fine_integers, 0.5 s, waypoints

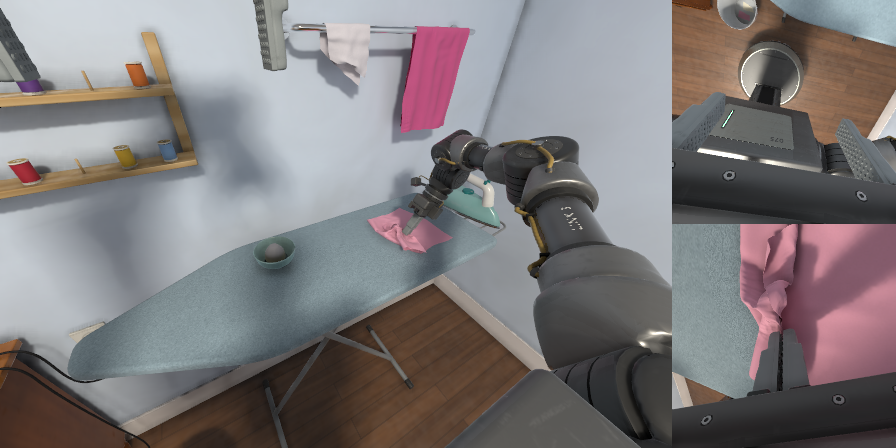R 569 -542 916, 11 46 -88, 19 -88 -44, 2. L 314 -41 1390, 0 0 -100, 0 -100 0, 110. Camera 127 -43 1392, 71 -39 -58, -48 -88 0
56893,-54217,91631,-26513,-2214,-2153,180,31443,-4054,138984,-31412,4,-5,11000

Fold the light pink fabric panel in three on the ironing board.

57302,-56037,90658,-27482,-2444,-2373,0,31418,-4039,138987,-31415,8,-7,11000
